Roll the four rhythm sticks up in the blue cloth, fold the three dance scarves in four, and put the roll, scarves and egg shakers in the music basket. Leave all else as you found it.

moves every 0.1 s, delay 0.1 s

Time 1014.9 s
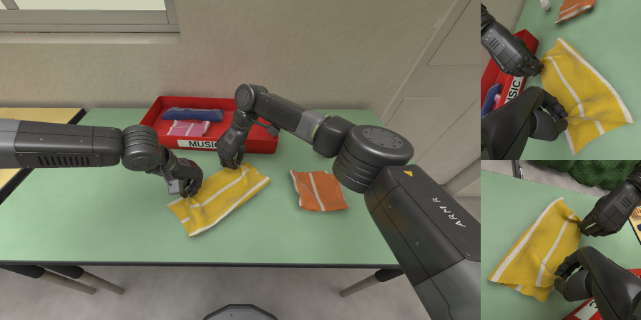C547 R498623359515597520423524440000t516543622i521558625m504558626r487552622l472553609e557565309 L463623329477597489428476435000t515458623i521444625m504442626r487450622l473448610e392539287 E500540

R502498500t500503499i500494498m500497498r500502500l500502500 L499498497t500505501i500499500m500500499r500492500l499492500
R502497500t500496501i500499499m500500499r500506500l500506500 L499498497t500506501i500498500m500499499r500492500l500494500
R503497500t499489502i500504500m500504500r500508500l500507500 L498498497t500510501i500495500m500496500r500491500l500494499
R503498501t499490502i500503500m500503500r500507500l501507500 L498498497t500505501i500497500m500498500r500497500l500496500
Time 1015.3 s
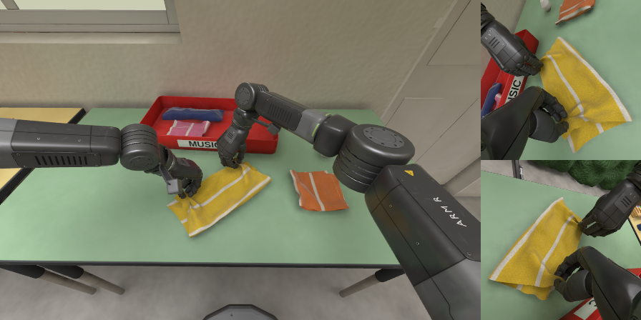C547 R499622359515597520423524441003t516540623i521557625m504558625r487556621l472558609e558565309 L462622329477597489428475435008t515464624i521441626m504441625r487441621l472441609e391538286 E500540

R503498501t499487502i500508501m500508501r500510500l501508500 L498498497t500508500i500493500m500494500r500493500l500492500
R503498502t500496500i500503500m500502500r500504500l500505500 L498498496t500501500i500499500m500498500r500498500l500496500
R504498502t500493500i500507500m500507500r500508500l500508500 L497498496t500506500i500494500m500494500r500493500l500493500
R505499502t500499500i500501500m500501500r500501500l500502500 L496499496t500501500i500499500m500499500r500498500l500498500
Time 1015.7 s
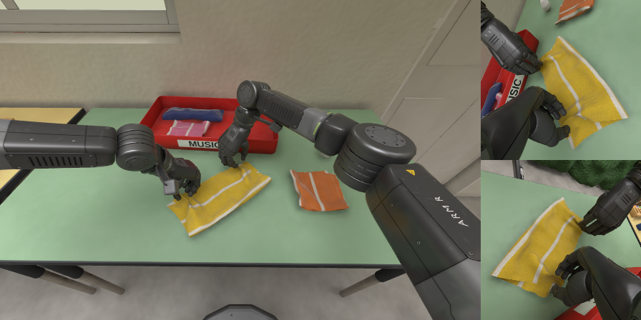C547 R500621360515597520423524441018t515530624i521563625m504564625r487564621l473565609e558565309 L461621328477597489428475435018t515470624i521437626m504437625r487436621l472435609e390538285 E500540

R505499503t500494500i500506500m500506500r500506500l500506500 L496500495t500506500i500494500m500494500r500494500l500494500
R506500504t500498500i500502500m500502500r500502500l500502500 L495500495t500501500i500499500m500499500r500499500l500499500
R506499504t500495500i500505500m500505500r500505500l500506500 L495499494t500505500i500495500m500495500r500495500l500495500
R507499504t500498500i500502500m500502500r500502500l500502500 L494499493t500501500i500499500m500499500r500499500l500499500
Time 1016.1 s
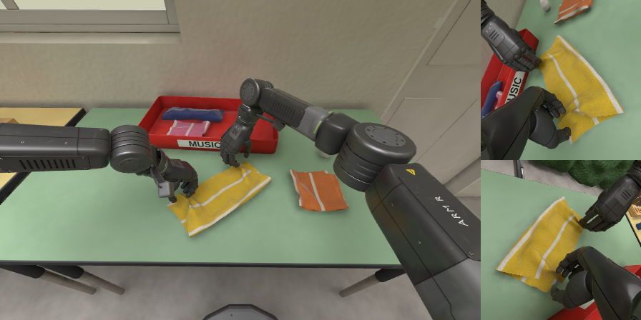C547 R502621362515597520423524440028t515526624i521568625m504568625r487569622l473570609e557564309 L459621326477597489428476435026t514474625i521433626m504432625r487432622l472430609e388538283 E500540

R508497505t500495500i500504500m500504500r500504500l500505500 L493497492t501505500i500495500m500495500r500495500l500495500
R509495506t500498500i500502500m500502500r500502500l500502500 L492496492t501502500i500499500m500499500r500499500l500499500
R508493506t500496500i500504500m500504500r500504500l500504500 L493493493t500505500i500495500m500495500r500496500l500495500
R506492504i500502500m500502500r500502500l500502500 L494492494t500502500i500499500m500499500r500499500l500499500
